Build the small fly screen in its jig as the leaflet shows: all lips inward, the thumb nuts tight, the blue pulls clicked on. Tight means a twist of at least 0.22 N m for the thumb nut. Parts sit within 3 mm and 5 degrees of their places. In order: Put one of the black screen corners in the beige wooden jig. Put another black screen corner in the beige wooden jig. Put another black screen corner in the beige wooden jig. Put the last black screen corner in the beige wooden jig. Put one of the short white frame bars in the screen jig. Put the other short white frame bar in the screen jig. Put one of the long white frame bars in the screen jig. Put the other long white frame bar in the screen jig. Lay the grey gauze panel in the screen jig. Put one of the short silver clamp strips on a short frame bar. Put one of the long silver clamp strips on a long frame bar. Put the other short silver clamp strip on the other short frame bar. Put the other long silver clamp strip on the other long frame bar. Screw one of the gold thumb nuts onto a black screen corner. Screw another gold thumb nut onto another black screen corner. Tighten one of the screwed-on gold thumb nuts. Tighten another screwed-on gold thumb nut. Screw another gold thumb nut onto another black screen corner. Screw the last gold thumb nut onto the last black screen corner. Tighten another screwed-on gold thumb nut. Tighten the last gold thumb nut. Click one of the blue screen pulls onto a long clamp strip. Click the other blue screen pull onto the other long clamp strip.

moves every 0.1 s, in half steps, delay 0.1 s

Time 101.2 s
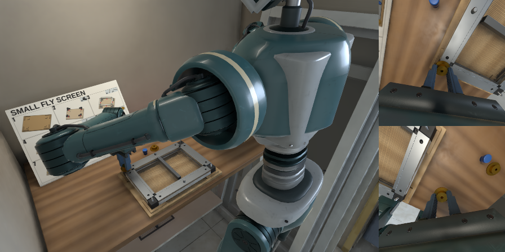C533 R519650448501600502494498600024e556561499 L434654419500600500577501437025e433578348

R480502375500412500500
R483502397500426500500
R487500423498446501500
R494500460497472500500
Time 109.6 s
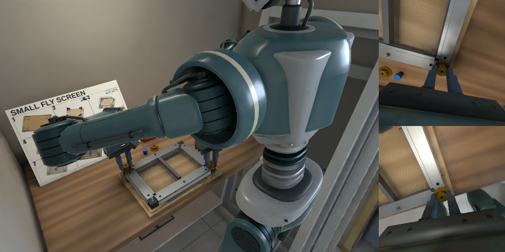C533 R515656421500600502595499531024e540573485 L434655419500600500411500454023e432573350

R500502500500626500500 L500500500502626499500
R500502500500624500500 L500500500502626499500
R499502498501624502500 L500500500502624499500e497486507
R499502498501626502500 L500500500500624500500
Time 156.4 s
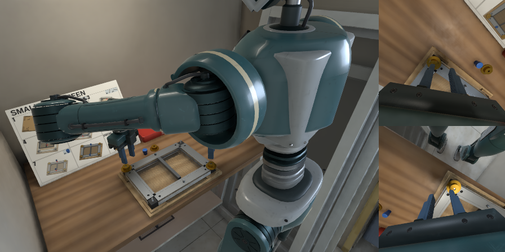C533 R516651436500600501499501400038e566587495 L439650428500600500526500597038e432566362

R512504631500402500500 L534504569500388500500
R511504630500402500500 L534504569500390500500
R509504628500404500500e558440527 L533504567500394500500e524512566
R510504625500406500500e547440521 L533504567500396500500
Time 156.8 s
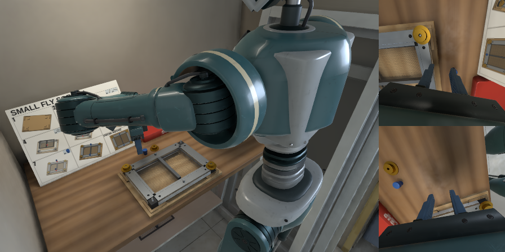C533 R519652463500600501564500423038e580574503 L446651443500600500449500586038e436570376

R509504624500408500500 L532504566500396500500
R510504618500410500500 L532504563500398500500
R510504601502424499500 L529504558500408500500
R508502577503442500500 L525502549500424500500
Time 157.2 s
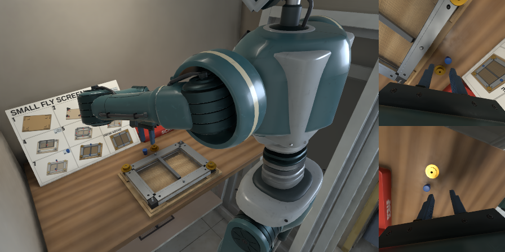C533 R521652488501600500597499476038e588567505 L452651457501600500405501530038e443573388

R503500542501466502500 L514502527500456500500
R502500516500486500500 L504500509501484502500
hold
hold
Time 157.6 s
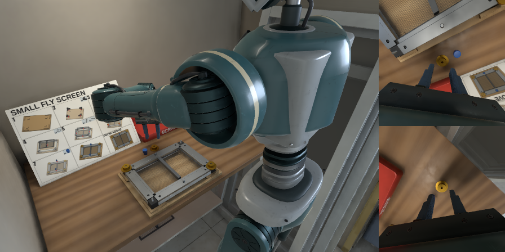C533 R522653496500600501600500497038e589566505 L455652461501600500400501503038e446574391

L498526501
L498552501
L500564497498500501500
L499554498
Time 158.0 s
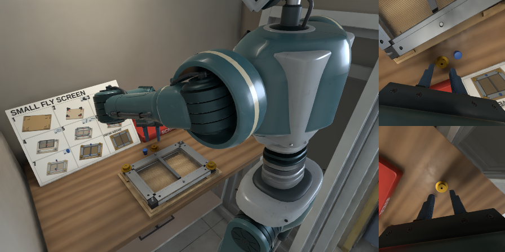C533 R522653496501600501600499497038e589566505 L455660462500600500400500503038e448578392

L500536500
L501518502
L500506500
hold
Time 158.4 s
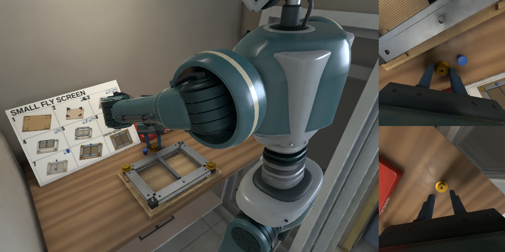C533 R522653496501600501600499497038e589566505 L455665462500600499400500503038e450581393

L500500500500500500476
L500500500
hold
hold
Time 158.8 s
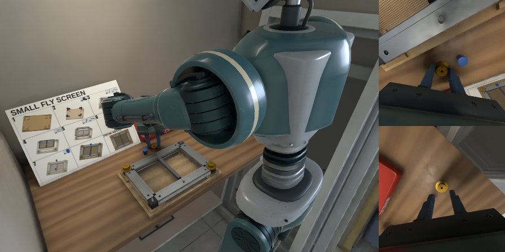C533 R522653496501600501600499497038e589566505 L455665461500600499400500503025e450581393

hold
hold
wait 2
L500468500
L500438497500498500500
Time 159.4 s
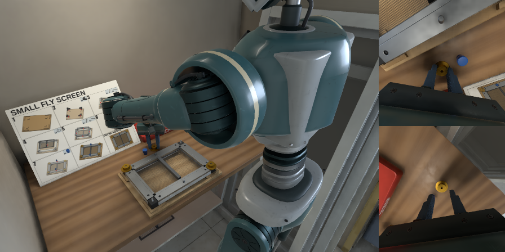C533 R522653496501600501600499497038e589566505 L455663461500600499400500503025e450580393

L502418482500486500500
L506422457500468500500
L508446421500440500500
L512476389500416500500
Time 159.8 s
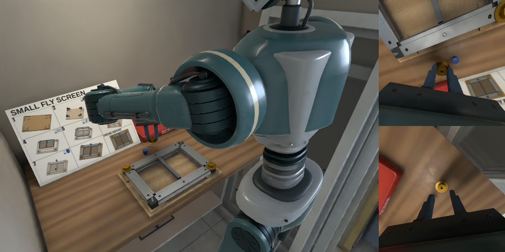C533 R522653496501600501600499497038e589566505 L456648453499600500402499480025e440572383

L514498370499404498500
L516504366499400498500
L518506365499398498500
L516506364499398498500e484500379
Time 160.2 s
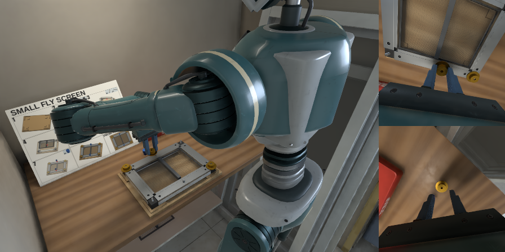C533 R522653496501600501600499497038e589566505 L459648426499600501438500422025e432572359

L516506364499398498500e493498375
L516506364499398498500e504498374
L516506366500400500500e515494372
L515504372500402500500
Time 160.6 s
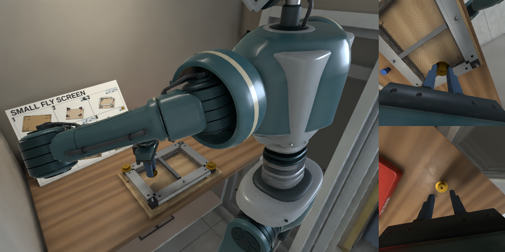C533 R522653496501600501600499497038e589566505 L462649398499600502506502400025e433571333

L514504395499420498500
L509502423499440498500
L504502458497468500500
hold
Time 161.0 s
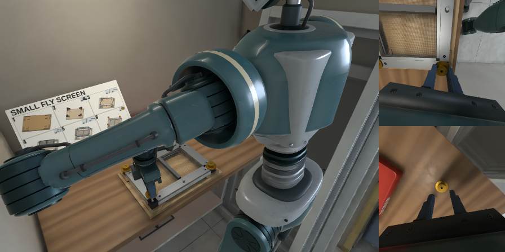C533 R522653496501600501600499497038e589566505 L464650381499600501549501413025e438569316

hold
L500500503500500500500
hold
R500504500 L500500500
R500526500 L499510498
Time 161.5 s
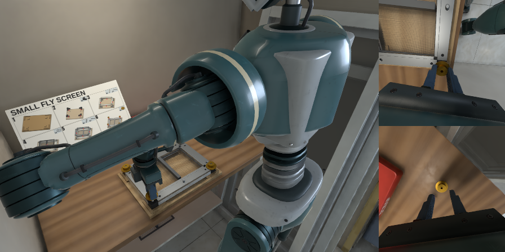C533 R522653496501600501600499497038e589566505 L464650381499600501549501413025e438569316

R500550500 L499518498
R500560500 L500520500
R500554500 L500514500
R500536500 L500512500
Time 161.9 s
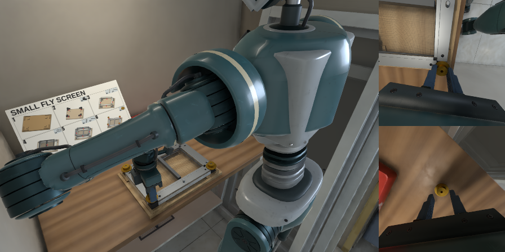C533 R522662496501600501600499497038e586571504 L464653381499600501549501413025e438570317

R499518498 L500512500
L500508500
hold
L499504498
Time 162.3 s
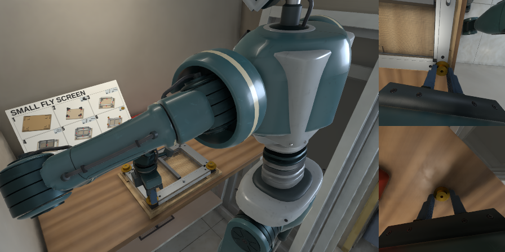C533 R522666496501600501600499497038e586573503 L464655381499600501549501413025e438571317

R501500502500500500476
hold
hold
hold
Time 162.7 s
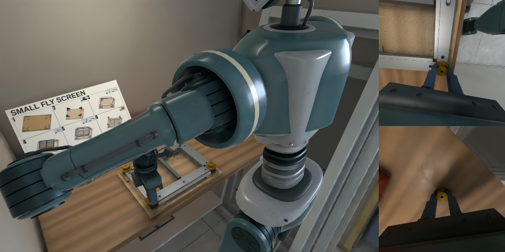C533 R522666496501600501600499497025e586573504 L464655381499600501549501413025e438571317

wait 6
R498500501
hold
hold
hold
R500470500
R496438498500496500500
R484418487500484500500e501456509
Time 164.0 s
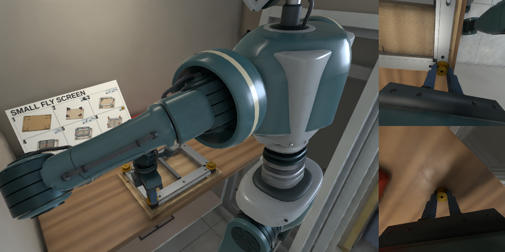C533 R522662496500600501600500497025e587570504 L464655381499600501549501413025e438571317

R471424469499464498500
R445448443500434497500
R425478421500408497500
R411498409500394500500
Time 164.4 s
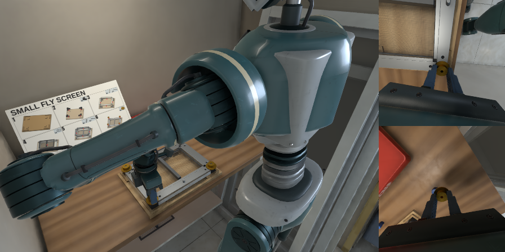C533 R514649488501600501595499531025e577565504 L464655381499600501549501413025e438571317

R411504409498390501500
R411506409498390501500
R413506412500394500500
R428506426500412500500
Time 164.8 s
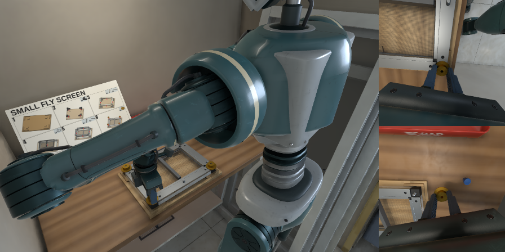C533 R495650469501600501545499589025e555567497 L464655381499600501549501413025e438571317

R449504445500436500500
R472502471498464501500
hold
hold
